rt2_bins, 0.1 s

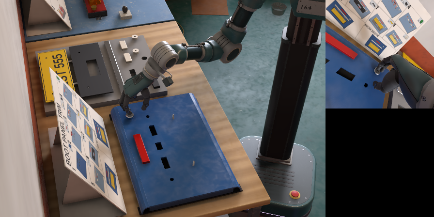R 397 -519 69, 0 0 -100, 52 -85 0, 36, tips 15 21 124, 23 72 125, 6 73 126, -10 41 66, -21 39 60. Base. Camera 1623 -112 1271, -71 -18 -68, -26 97 1

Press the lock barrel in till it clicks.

0 128 128 133 128 128 128 161 128 128 128 128 128 128 128 128 128 128 128 128 128 128 128 128 128 128
